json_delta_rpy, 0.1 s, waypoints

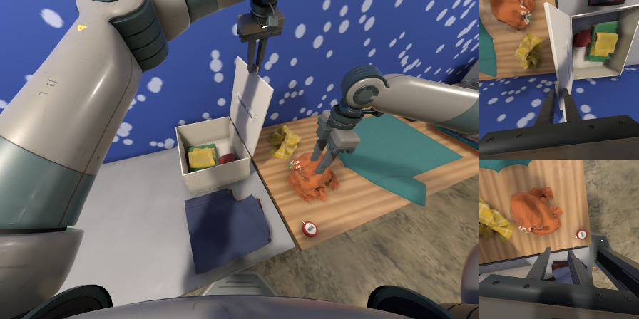R 474 -260 278, 0 0 -100, -100 0 0, 44. L 788 -54 467, 38 5 -92, -33 94 -9, 20. Base. Head 0 49. Camera 134 -2 692, 66 0 -75, 0 -100 0

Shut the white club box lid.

{"right": {"position": {"x": 0.2, "y": 0.6, "z": -0.3}, "rotation": {"roll": -0.2, "pitch": -0.3, "yaw": 0.0}}, "left": {"position": {"x": 3.6, "y": 1.3, "z": -7.4}, "rotation": {"roll": 0.1, "pitch": 0.1, "yaw": 0.0}}, "base": {"forward": -0.1, "left": 0.2, "turn_left": 0.0}, "head": {"pan": 0.2, "tilt": -0.8}}
